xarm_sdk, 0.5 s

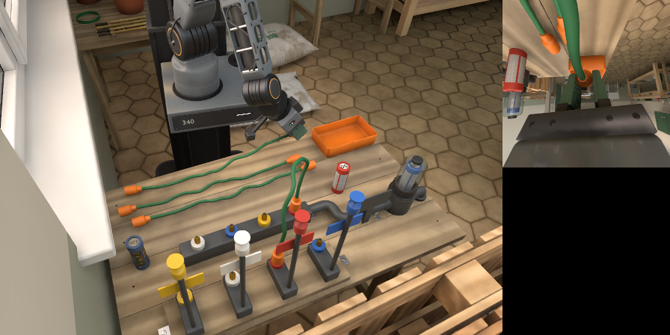R 345 233 98, -8 57 -82, -97 -25 -8, 22. Base. Camera 1049 -69 752, -66 17 -73, 23 97 1
arm.set_servo_cartesian([345.4, 233.4, 98.1, -174.5, 34.6, -72.5])
arm.set_gripper_position(198)
base.move(0.0, 0.0, 0.0)

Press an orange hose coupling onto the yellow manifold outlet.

arm.set_servo_cartesian([418.5, 189.8, 150.0, -169.8, 0.2, -52.5])
arm.set_gripper_position(0)
